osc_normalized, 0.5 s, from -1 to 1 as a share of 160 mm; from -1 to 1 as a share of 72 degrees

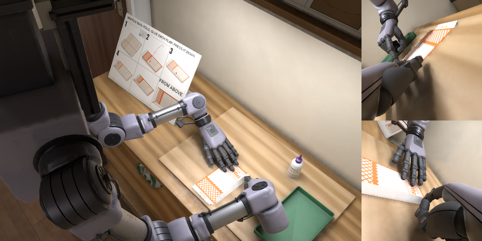R 526 -132 9, 12 22 -97, 34 91 25, 0, tips 33 78 94, 26 110 121, 5 40 64, -11 37 59, -27 36 54. L 493 84 -24, 15 -18 -97, -14 97 -20, 30, tips 56 -103 74, 30 -143 97, 5 -154 102, -20 -145 98, -43 -118 91. Base. Camera 100 -574 1033, 24 62 -75, 93 -37 0

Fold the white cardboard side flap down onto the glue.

[-0.023, 0.052, -0.060, 0.000, 0.000, 0.000, 1.00, 0.000, 0.000, 0.000, 0.000, 0.000, 0.000, 0.000, 0.000, 0.000, 0.000, 0.000, 0.000, 0.000, 0.000, 0.000, 0.000, 0.000, 0.000, 0.000, 0.000, 0.000, 0.70, 0.000, 0.000, 0.000, 0.000, 0.000, 0.000, 0.000, 0.003, -0.006, 0.000, 0.000, 0.000, -0.003, -0.018, -0.016, 0.000, 0.000, 0.000]
